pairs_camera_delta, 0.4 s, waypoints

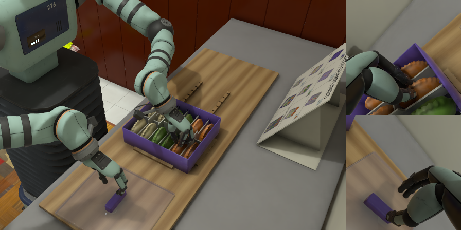R -153 178 890, -1 73 68, 86 35 -37, 36, tips 13 15 104, 18 64 105, 4 63 105. L 21 81 1040, 0 74 68, -90 -30 32, 6, tips 12 -27 105, 18 -44 106, 3 -48 105. Base. Camera 842, 1 -73 -68

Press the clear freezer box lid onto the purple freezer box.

R: position x=+0 y=+0 z=+0 grip=+1 thumb thumb_x=+0 thumb_y=+0 thumb_z=+0 | L: position x=+0 y=+0 z=+0 grip=+9 thumb thumb_x=+1 thumb_y=+1 thumb_z=-1 index index_x=+0 index_y=-10 index_z=+0 middle middle_x=+0 middle_y=-4 middle_z=+0 | base forward=+0 left=+0 turn_left=+0.0
